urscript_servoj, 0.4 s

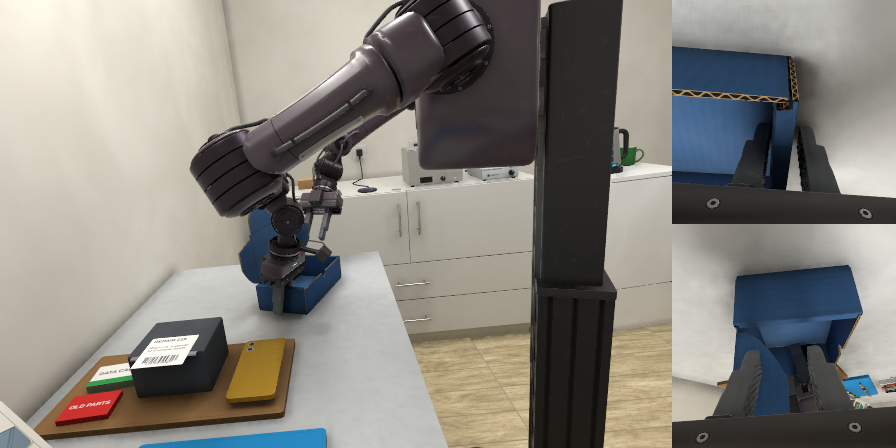R joints 83 59 -111 99 -35 25 44, 463 -145 930, 0 68 -73, -100 0 0, 37. L joints 60 28 -88 94 -72 -38 149, 449 79 837, 20 2 -98, 0 100 2, 22. Torso joints 805. Base. Camera -4 777 1227, 39 -89 -26, -92 -37 -10
servoj([1.4505, 1.0354, -1.9430, 1.7337, -0.6143, 0.4385, 0.7615]) # right
rq_move(169) # right
servoj([1.0471, 0.4962, -1.5406, 1.6374, -1.2603, -0.6578, 2.5984]) # left
rq_move(205) # left
set_torso([0.805])
set_base([0.000, 0.000, 0.0000])

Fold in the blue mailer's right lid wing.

servoj([1.4174, 1.1132, -2.0092, 1.9656, -0.5553, 0.2230, 0.7832]) # right
rq_move(179) # right
servoj([1.0593, 0.4911, -1.5366, 1.6387, -1.2834, -0.6421, 2.5881]) # left
rq_move(189) # left
set_torso([0.807])
set_base([0.000, 0.000, -0.0001])
